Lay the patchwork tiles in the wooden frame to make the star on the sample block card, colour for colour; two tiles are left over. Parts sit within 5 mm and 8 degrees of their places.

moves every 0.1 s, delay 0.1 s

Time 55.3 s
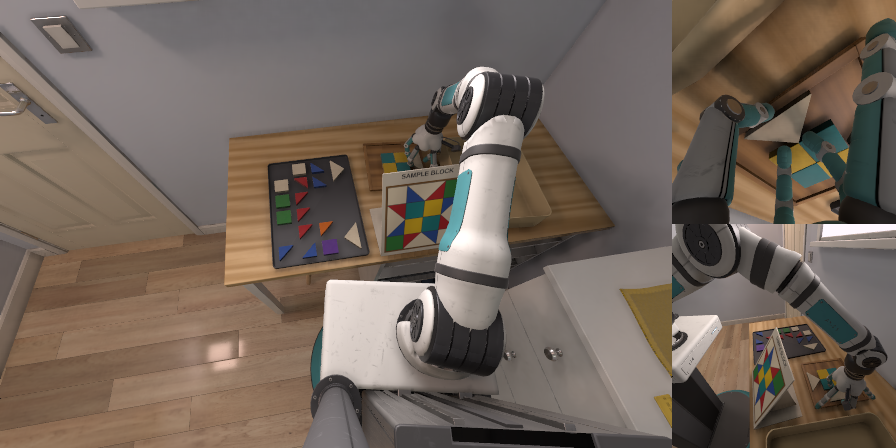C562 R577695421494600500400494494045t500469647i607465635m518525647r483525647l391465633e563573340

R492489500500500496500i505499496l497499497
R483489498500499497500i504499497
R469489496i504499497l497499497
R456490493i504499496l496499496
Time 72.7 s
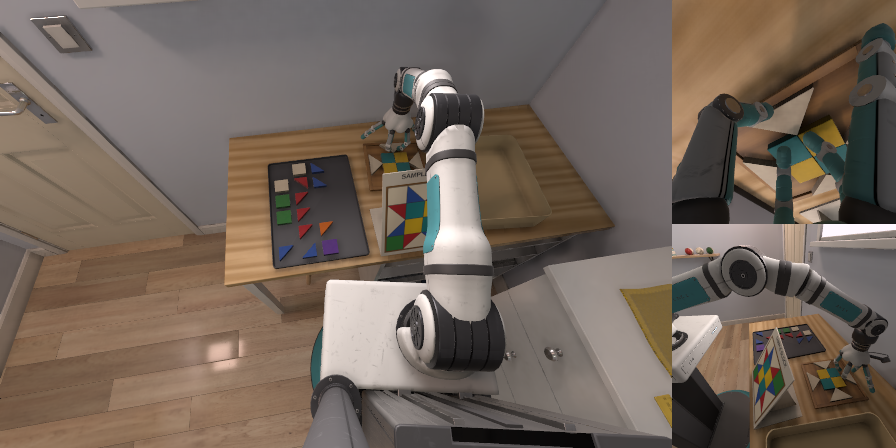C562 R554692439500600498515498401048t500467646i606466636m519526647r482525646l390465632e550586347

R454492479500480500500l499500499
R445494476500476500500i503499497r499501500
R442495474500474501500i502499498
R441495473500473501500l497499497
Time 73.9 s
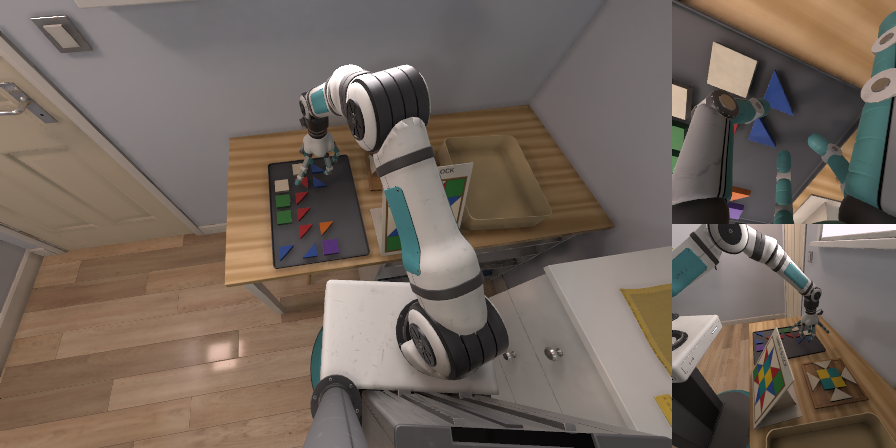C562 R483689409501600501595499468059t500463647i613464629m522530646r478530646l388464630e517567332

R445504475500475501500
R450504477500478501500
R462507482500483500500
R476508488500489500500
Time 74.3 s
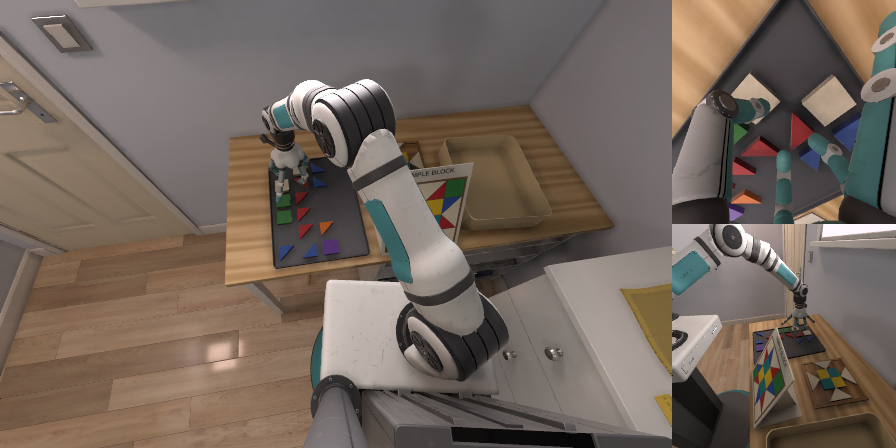C562 R459691398500600500600500504059t500463647i613464629m522530646r478530646l388464630e505570328

R488506494500494501500
R496502497
hold
hold
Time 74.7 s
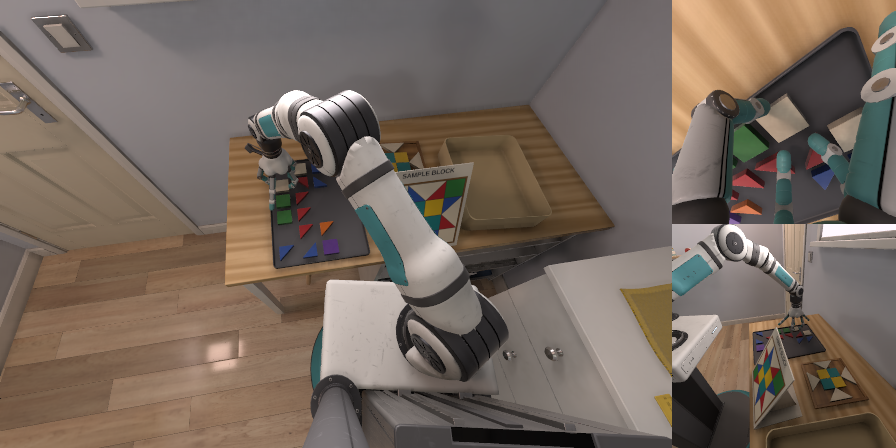C562 R452694395500600500599500515059t500463647i613464629m522530646r478530646l388464630e502573327

hold
R502502499
R502506499
R501508499
R501507499
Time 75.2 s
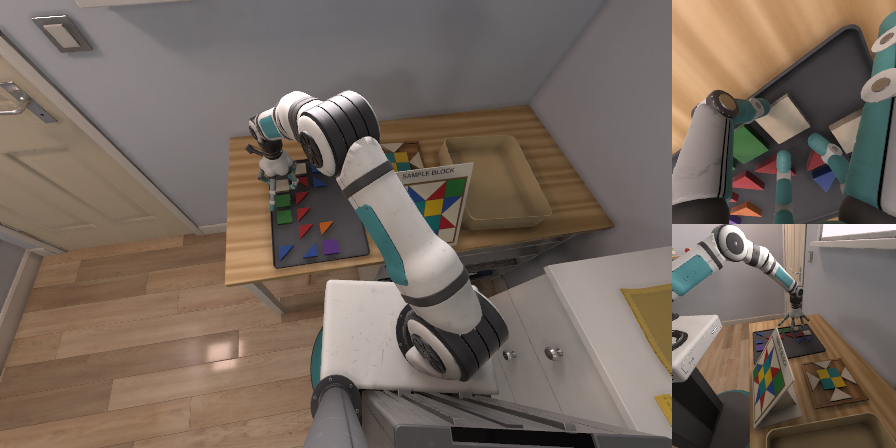C562 R452695395500600500599500515059t500463647i613464629m522530646r478530646l388464630e501574327

R501505499
R501503499t500502500m499499500r501499500l499500499
R501501499t500505500m497496500r503496500
R501500499
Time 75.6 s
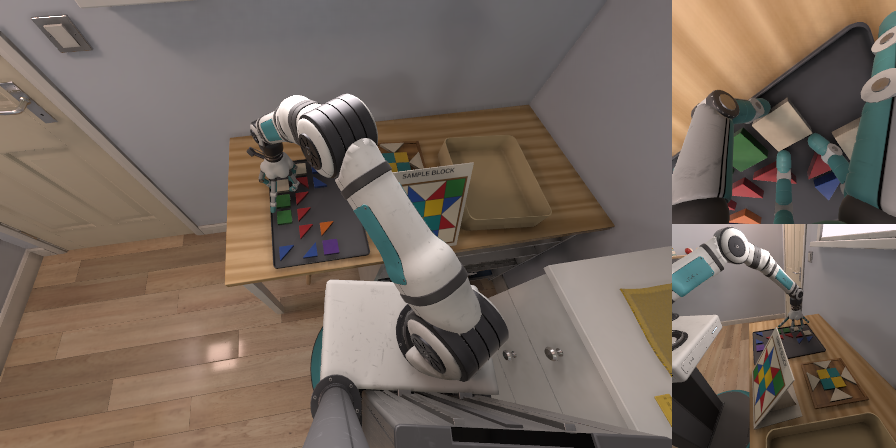C562 R452698395500600500599500515059t500463647i613464629m522530646r478530646l388464630e501575328

Rt500505500m497496500r503496500
Rt500502500m500499500r501499500
Rt500502499i498500502l499499499
Ri497501503m500499499r500499499l500499500
Rl501500500
R501496499
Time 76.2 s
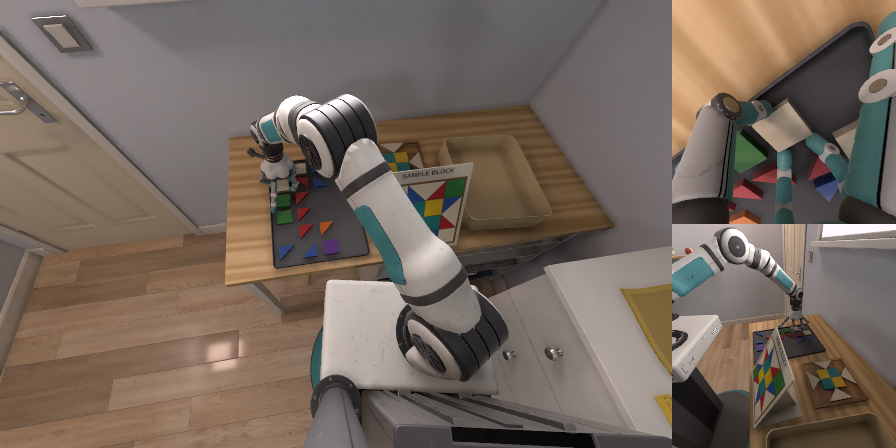C562 R452698395500600500599500515053t500466647i612464630m520528647r480528647l389464631e501575328

R501493499
R501489499l502501502
R502487499
R507487500
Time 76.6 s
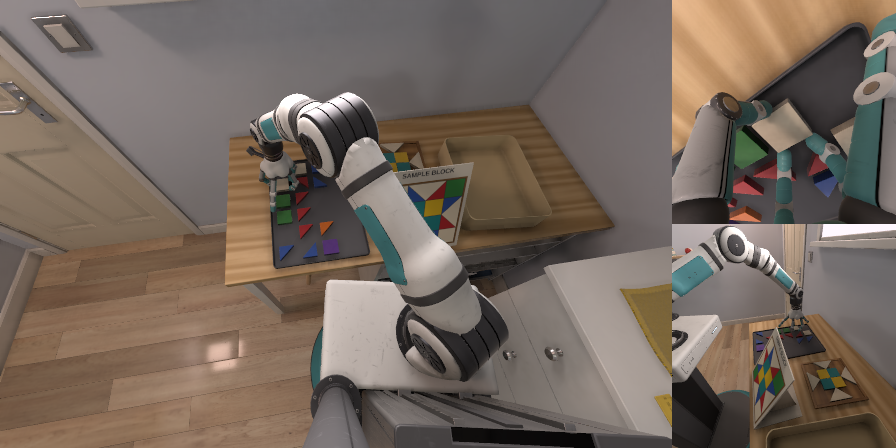C562 R452696395500600500599500515053t500466647i610465632m520528646r480528646l391464632e501574327

R515490501
R529491503
R543493504500501500500
R556492506
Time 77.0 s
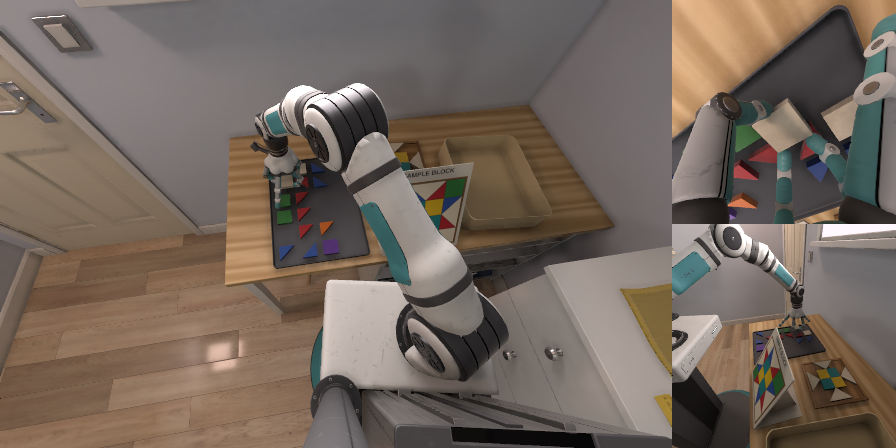C562 R459692396500600500599500515053t500466647i610465632m520528646r480528646l393465634e505569327

R563493507500501500500
R565494507
R565495507500501499500
R566496506500502499500
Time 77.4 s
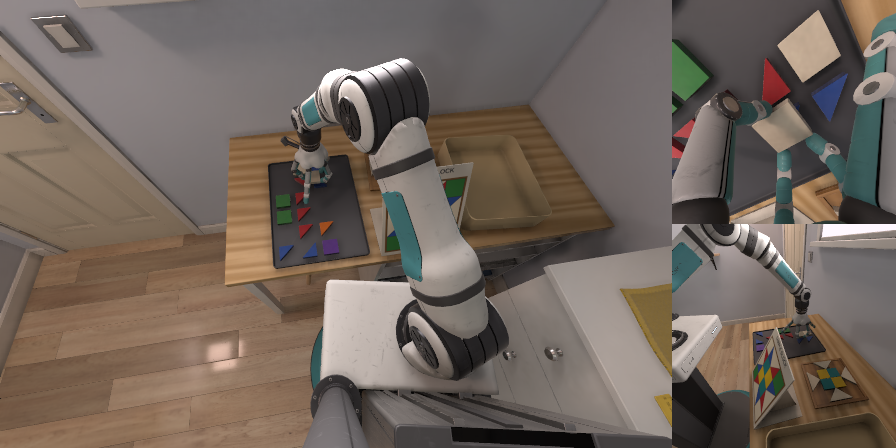C562 R484690399499600500599501514053t500466647i610465632m520528646r480528646l393465634e517561328

R566496506
R566497505500501500500
R566498505500501500500
R566499504500501499500
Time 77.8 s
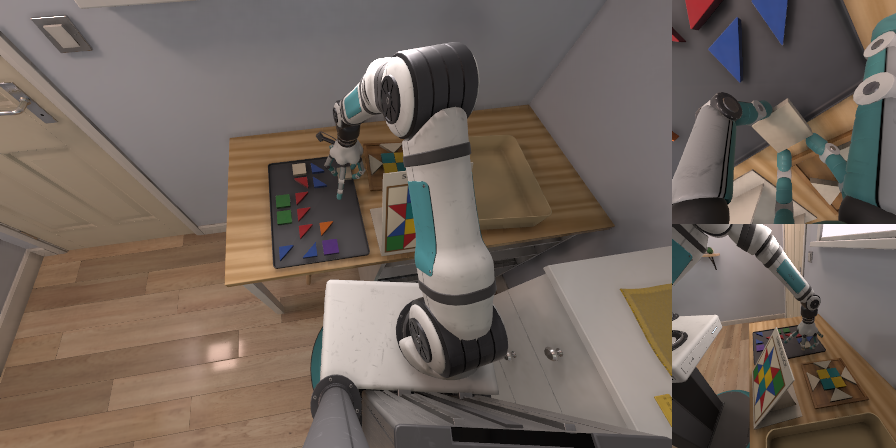C562 R512689402499600500599501511053t500466647i610465632m520528646r480528646l393465634e531557329

R566500503500502499500
R566501502
R567502501
R566504500500501499500
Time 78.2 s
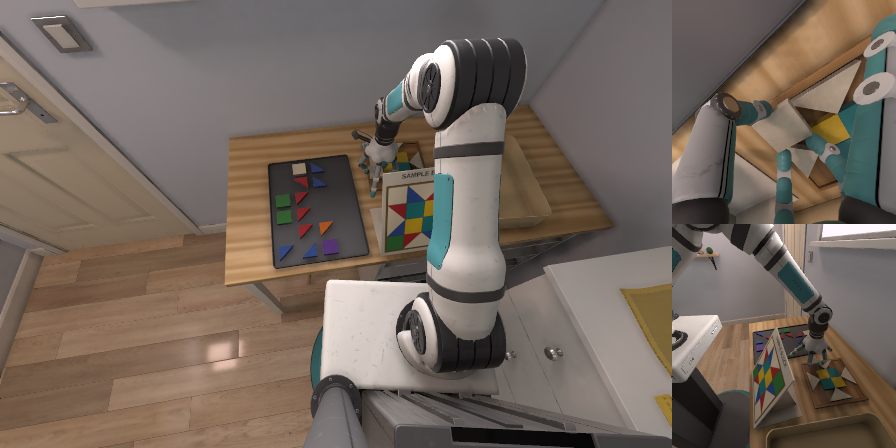C562 R540689403500600500600500509053t500466647i610465632m520528646r480528646l393465634e544555330

R565504499500502499500
R559504498
R550504497500501500500
R535506497m501498500r499498500
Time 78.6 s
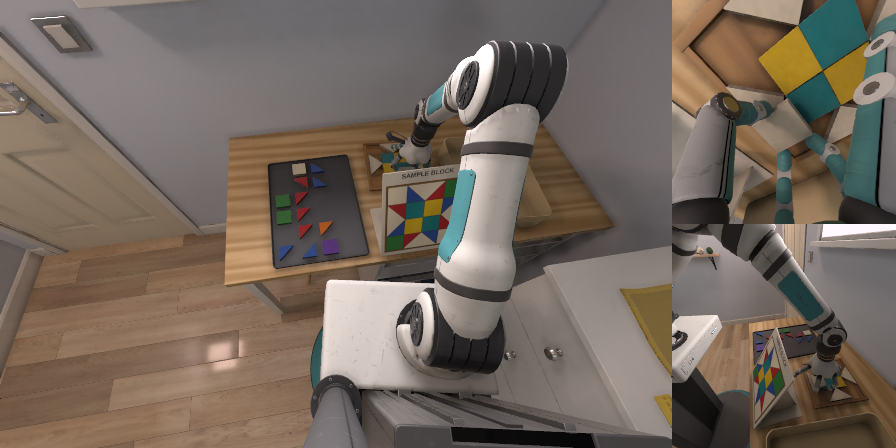C562 R567691403500600500600500508053t500466647i610465632m520528646r480528646l393465634e557557331

R521506498
R509503499
hold
hold
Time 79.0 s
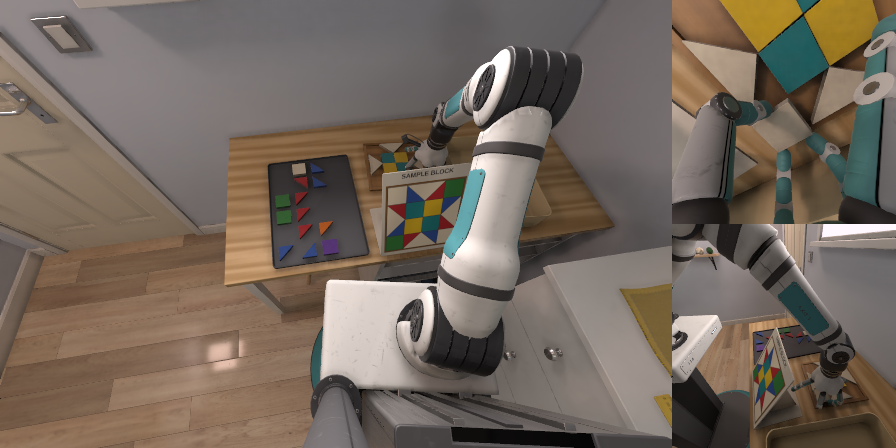C562 R578694402499600500600501507054t500466647i610465632m521528647r479528647l393465634e562559331

hold
hold
hold
R500500499500500499500
R500502499501500498500
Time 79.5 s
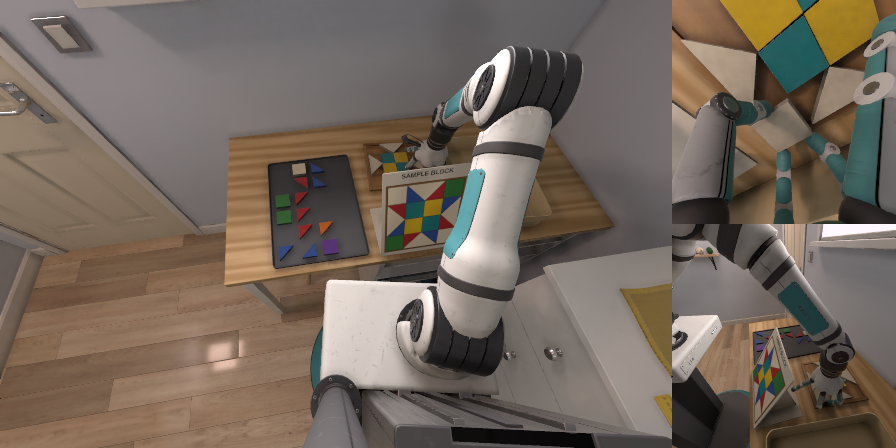C562 R578694402500600500600500507054t500466647i610465632m521528647r479528647l393465634e562559331

R499504499501500498500
R499506499500500498500
R500506499500500498500
R500504499500500498500
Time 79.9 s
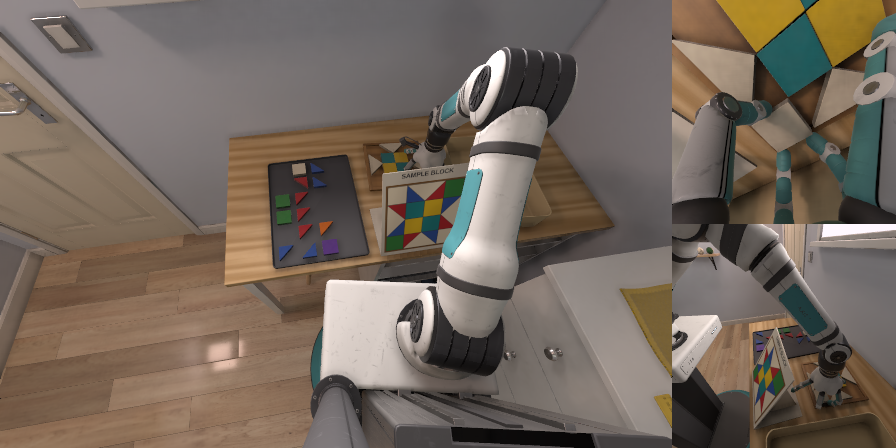C562 R577696402503600500600497507054t500466647i610465632m521528647r479528647l393465634e561560332

R501502499
R501500498m500499500r500499500
R501500498t500501500
Rt500499500m500501500r500501500
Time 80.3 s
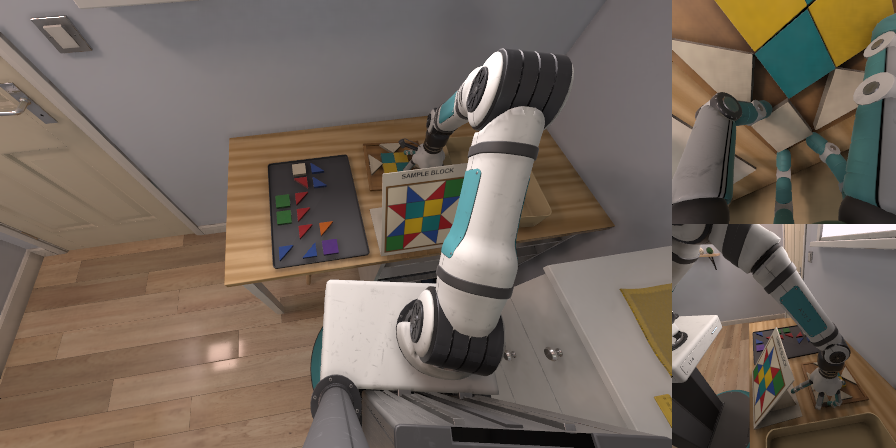C562 R578697402505600500600495507054t500466647i610465632m521528647r479528647l393465634e561561333

R501500499m501501500r499501500
Rt500499500
Rt500499500m501501500r499501500
Rt500498500m502502500r498502500
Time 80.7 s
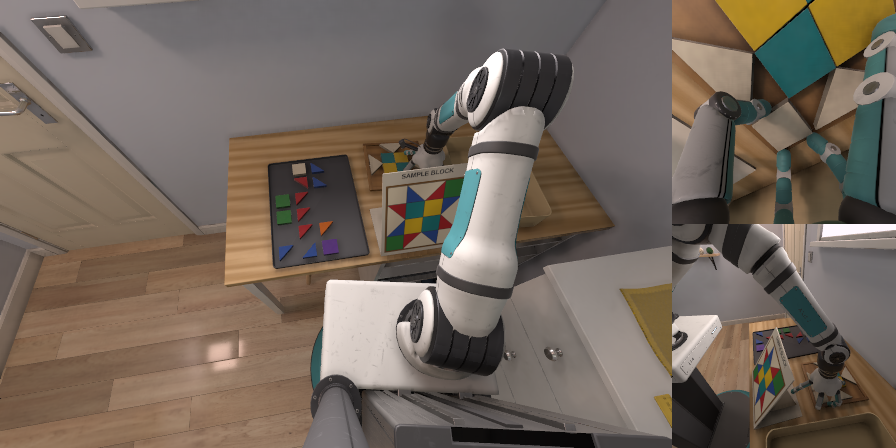C562 R578697402505600500600495507056t500464647i610465632m521529647r479529647l393465634e561561333

R500499499
R500497499500500501500
R501493499500500502500
R501490500500500502500i501499499r501500500l498499498
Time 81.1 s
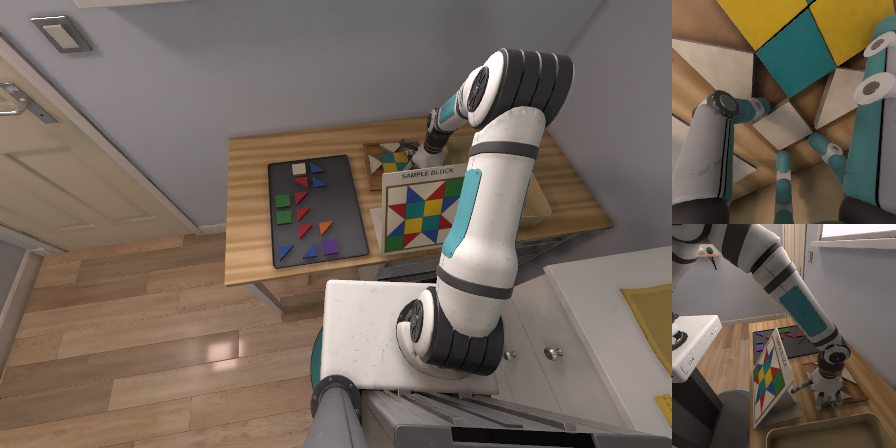C562 R578697402504600500600496507060t500462647i610465632m523531647r477531647l393465634e561561333

R500488500500500502500t500501500i502499498m499499500r501499500l496499497
R495489500500500502500i503499497l495498496
R487490501500500502500
R471491503
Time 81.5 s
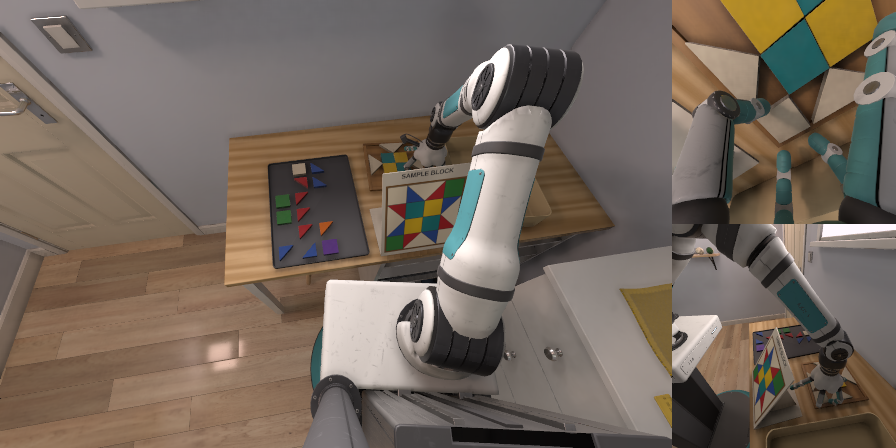C562 R577693402501600500600499507059t500463647i611464631m522530647r478530647l389464631e561559331

R456492504i503499497l499500499
R444494502500499500500
R438495499500498500500
R435495496l498499497
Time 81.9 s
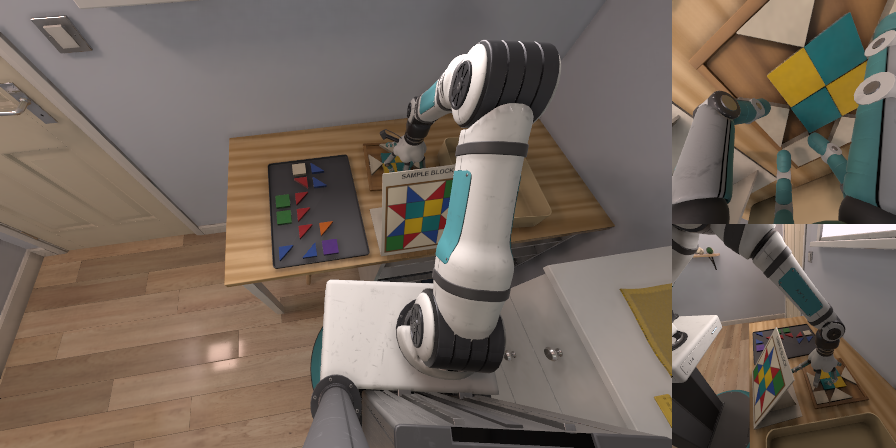C562 R556690404501600500600499508058t500463647i611464631m522530647r478530647l389464631e553556330

R435495493500499501500
R435497489500499501500l497499497
R436498487500498501500l498499498
R437498485
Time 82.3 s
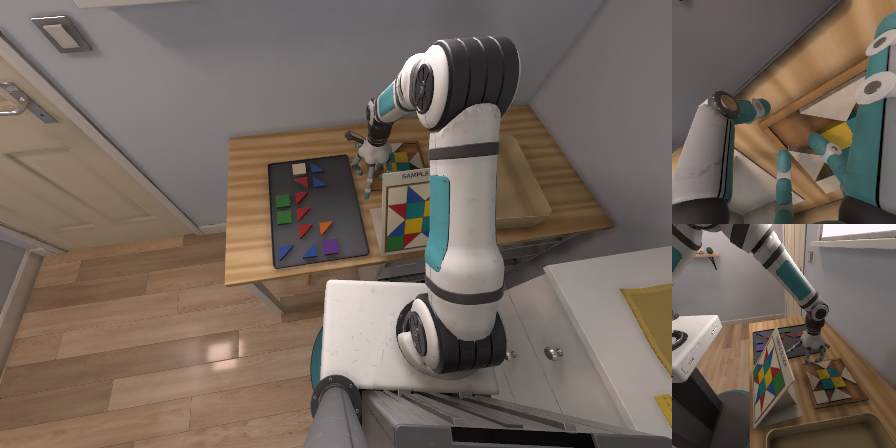C562 R528688401501600500600499510058t500463647i612464630m522530647r478530647l390464632e540555329

R437498483500499501500l496499497
R437500481500499501500
R438501480500499501500l498500498
R438502479500499501500l499500499
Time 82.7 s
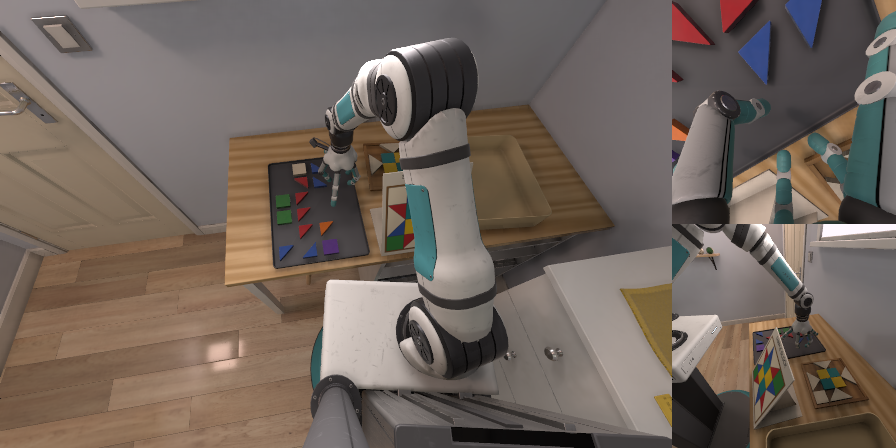C562 R500688394500600500599500512058t500463647i612464630m522530647r478530647l388463629e527554325

R438502478500498501500
R439503478
R440504478500499500500
R445505481
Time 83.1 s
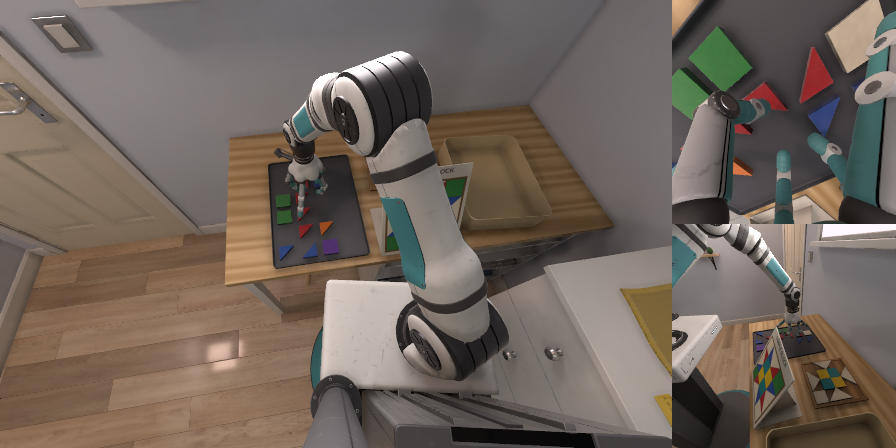C562 R474690385500600500599500514058t500463647i612464630m522530647r478530647l387463629e514557322

R453506484500499501500
R468506489
R482507493
R493504496
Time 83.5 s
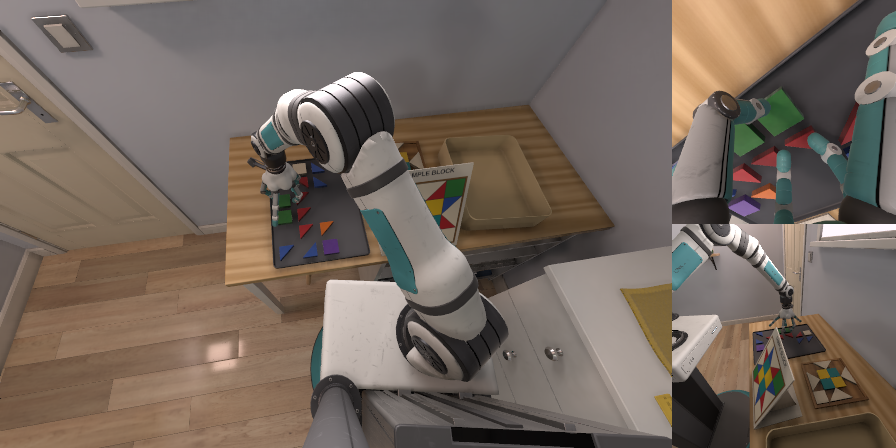C562 R456693380501600500599499515058t500463647i612464630m522530647r478530647l387463629e504562320

hold
hold
hold
R501502500
R501506499
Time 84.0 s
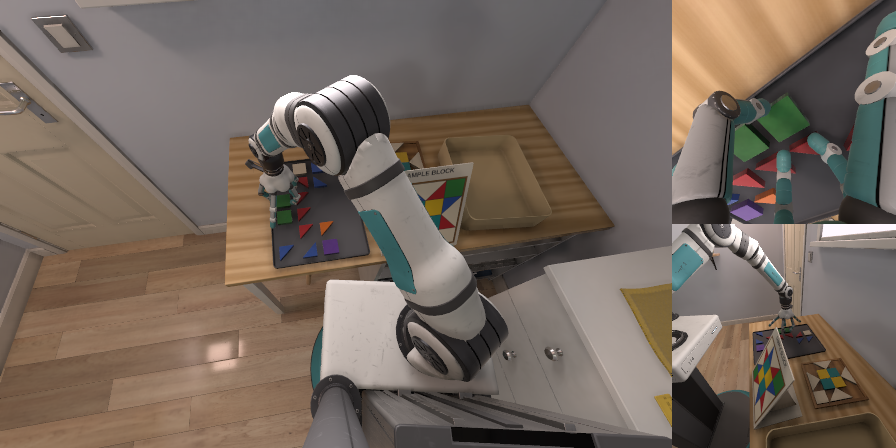C562 R454694379500600500599500515058t500463647i612464630m522530647r478530647l387463629e502563320

R501508499
R501507499
R501505499
R501503499t500503500i501500499m499499500r501499500
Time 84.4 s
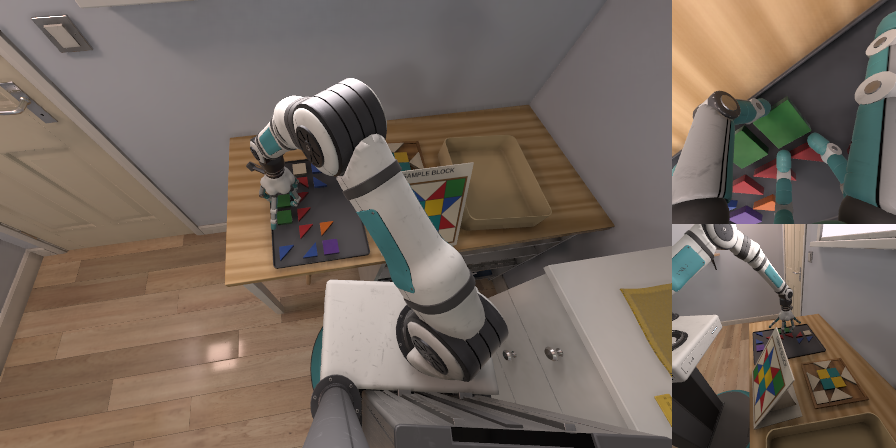C562 R455697379500600500599500515058t500463647i612464630m522530647r478530647l387463629e502564321

R501502499t500506500m497496500r503496500
hold
Rt500501500m497496500r503496500
Rt500503498i501499499m499499499r501499499l501500501
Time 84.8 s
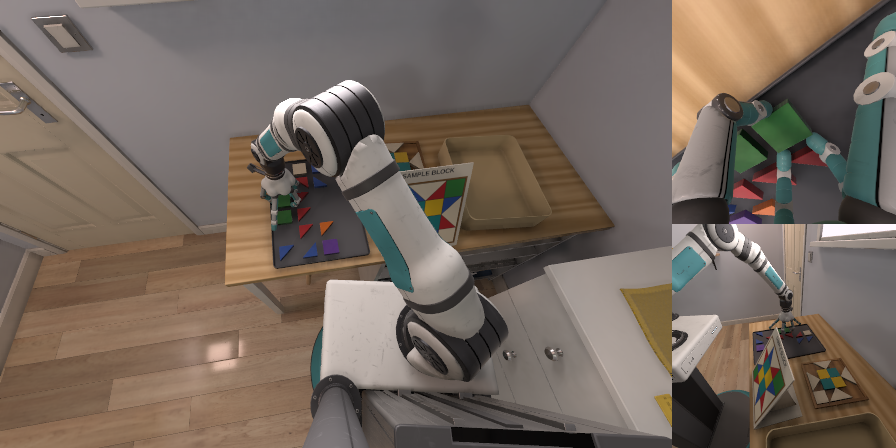C562 R455699379500600500599500515054t500466647i611464631m521528647r479529647l387463629e501565321

Rm500499499r500499499l503501503
Ri499500500l504501504
Rt500503499l504501504
R501496499
R501492499i498501502l501500500
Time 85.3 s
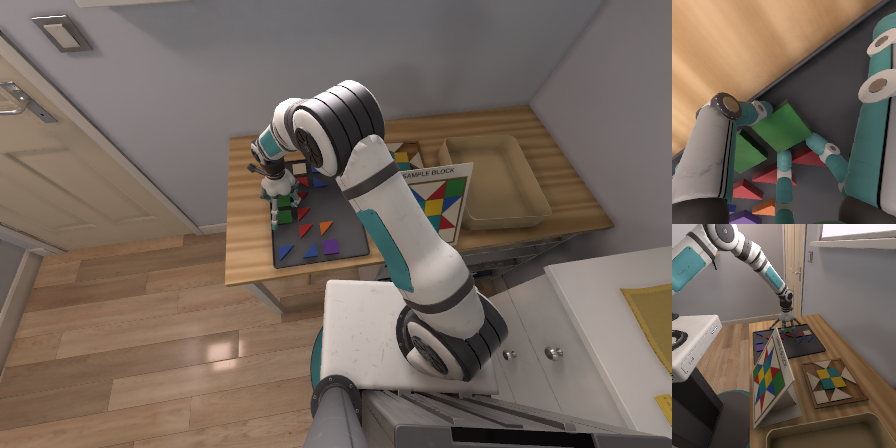C562 R455699379500600500599500515053t500466646i609464632m520529647r480529647l390464632e501565321

R501488499
R501487500
R506489502r500498499l501500501
R513491506
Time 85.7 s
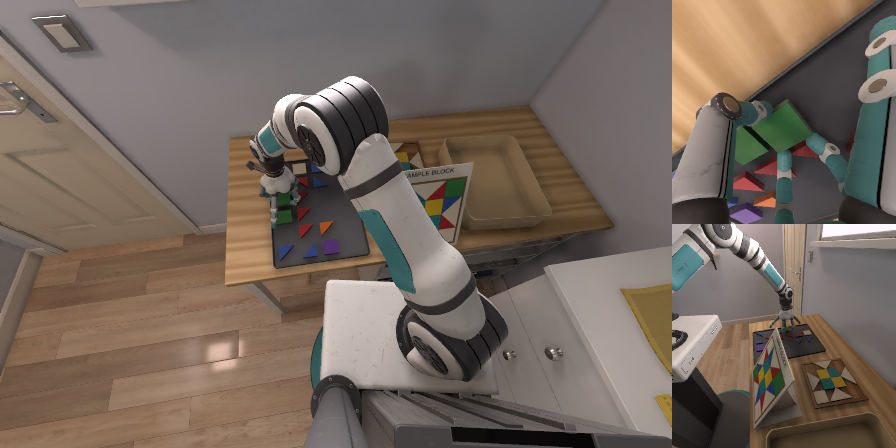C562 R455695379500600500599500515053t500466647i608465633m520529647r480529647l392465633e502563320

R526493512
R538495518
R548495523500501500500
R554495527
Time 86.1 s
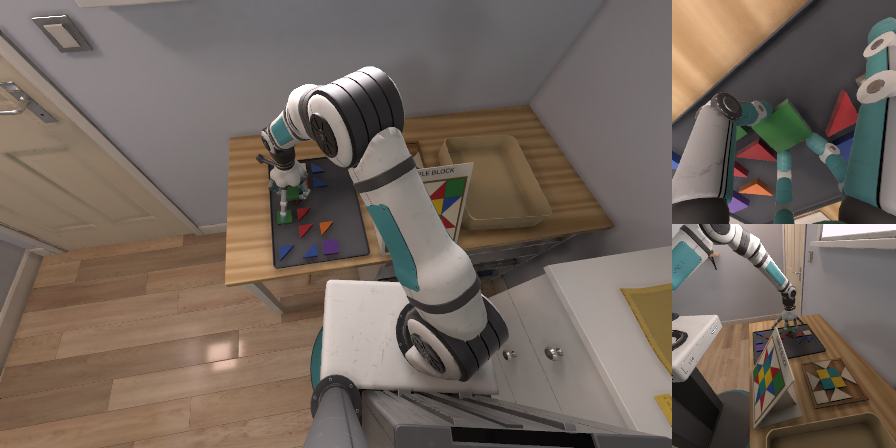C562 R465692384500600500599500515053t500466647i608465634m520529647r480529646l393465634e508560322

R557496528500501500500
R557496528500502499500
R557496528
R557497528501501500500
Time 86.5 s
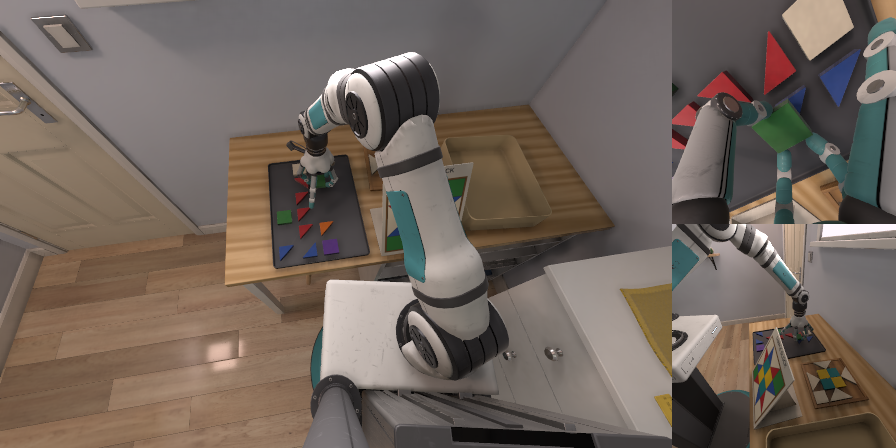C562 R488691396500600500599500513053t500466647i608465634m520529647r480529646l393465634e519559327

R557498527500501500500
R557498527
R557499528501501499500
R557499528501502500500
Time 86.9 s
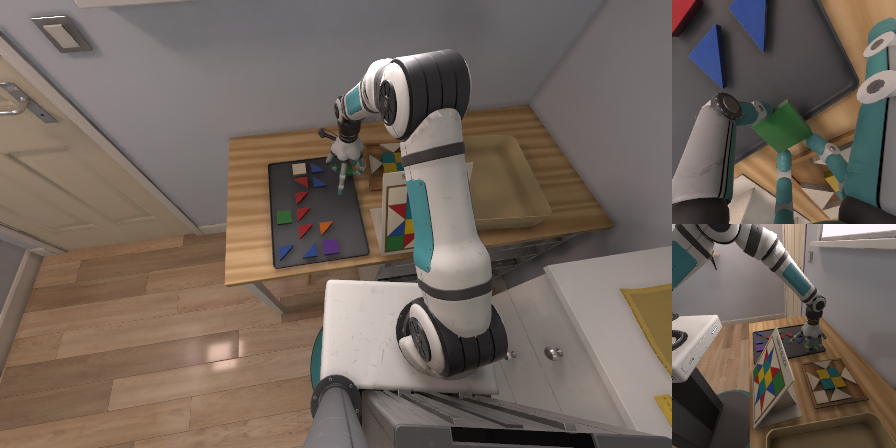C562 R513690408500600499599500511053t500466647i608465634m520529647r480529646l393465634e531561333

R557499528
R557499528
R557501528500501499500
R557501528500502499500
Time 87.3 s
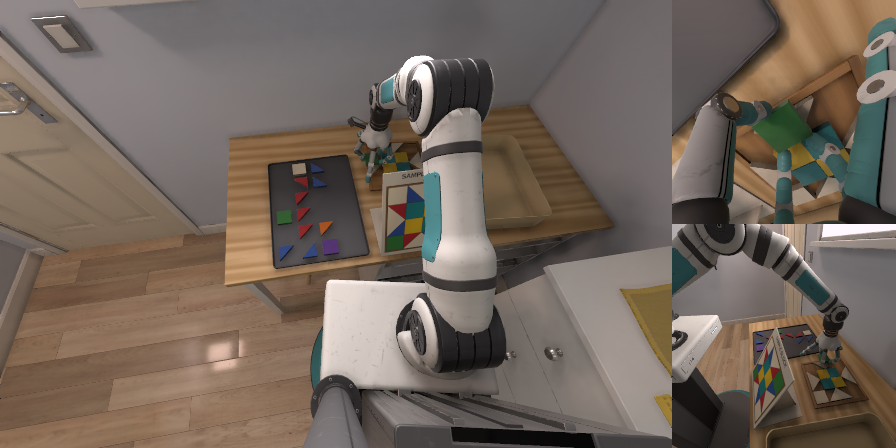C562 R537690421499600500600501510053t500466647i607465634m520529647r480529646l393465634e543567338

R557501528
R556502527501501500500
R550503524
R543503520501501499500
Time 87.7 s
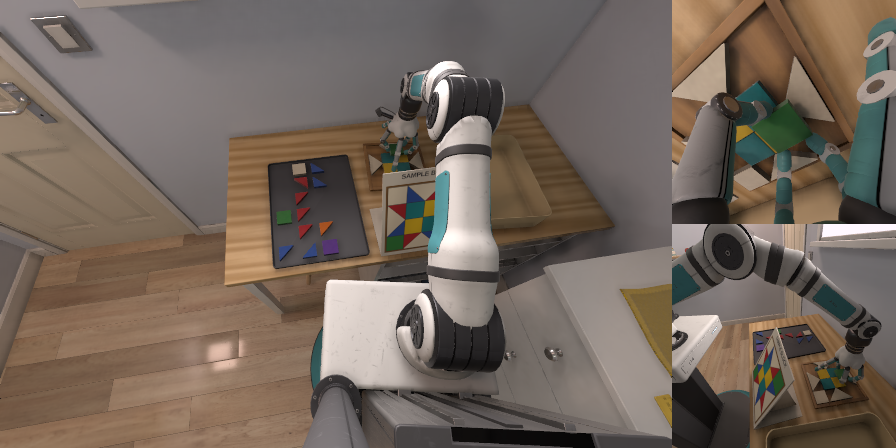C562 R558691431500600499600500508053t500466647i607465634m520529647r480529646l393465634e554579344

R530503514
R518504508
R507502503
R503500500
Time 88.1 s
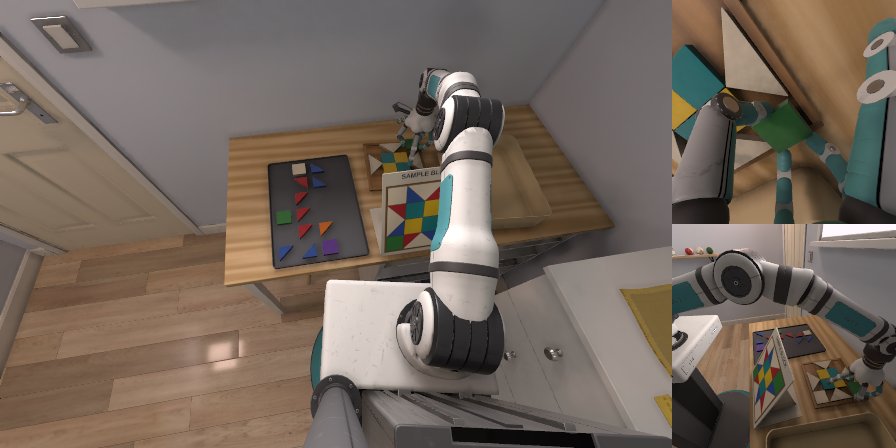C562 R575693440500600500600500507053t500466647i607465634m520529647r480529646l393465634e560589347

hold
hold
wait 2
R499499499
hold
